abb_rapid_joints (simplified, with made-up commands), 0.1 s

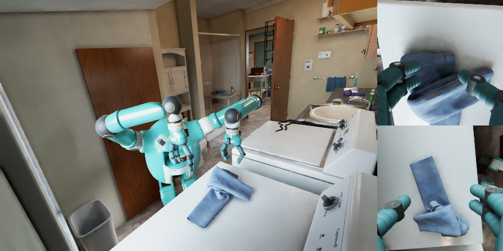R joints 145 49 -85 82 -60 97 46, 487 -35 229, 8 3 -100, -94 -34 -9, 78, tips 0 -48 145, 12 47 147, -12 47 147. L joints 144 90 -100 123 -60 89 89, 383 243 114, -3 -1 -100, 87 50 -3, 49, tips 0 33 145, 12 -33 146, -12 -33 146. Torso joints 412. Base. Camera 1078 -143 598, -91 23 -34, 28 95 -11
T_ROB_R: MoveAbsJ [145.4,48.6,-85.2,81.8,-59.6,96.9,46.0], v10, fine, tool0;
T_ROB_R: g_MoveTo 78.4;
T_ROB_R: Set_thumb [0.0,-48.4,145.1];
T_ROB_R: Set_index [11.5,47.2,146.6];
T_ROB_R: Set_middle [-11.5,47.2,146.6];
T_ROB_L: MoveAbsJ [144.4,89.6,-100.0,123.4,-60.4,88.9,89.4], v10, fine, tool0;
T_ROB_L: g_MoveTo 48.8;
T_ROB_L: Set_thumb [0.0,32.8,144.5];
T_ROB_L: Set_index [11.5,-33.1,146.0];
T_ROB_L: Set_middle [-11.5,-33.1,146.0];
Set_torso [412.3];
Set_base [0.0,0.0,0.0];

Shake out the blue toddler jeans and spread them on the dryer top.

T_ROB_R: g_MoveTo 78.7;
T_ROB_R: Set_thumb [0.0,-48.5,145.1];
T_ROB_R: Set_index [11.5,47.3,146.5];
T_ROB_R: Set_middle [-11.5,47.3,146.5];
T_ROB_L: MoveAbsJ [141.6,88.3,-100.7,120.8,-60.2,87.1,87.0], v150, fine, tool0;
T_ROB_L: g_MoveTo 44.6;
T_ROB_L: Set_thumb [0.0,34.8,145.5];
T_ROB_L: Set_index [11.5,-34.1,147.0];
T_ROB_L: Set_middle [-11.5,-34.1,147.0];
Set_base [-0.1,-0.2,0.0];
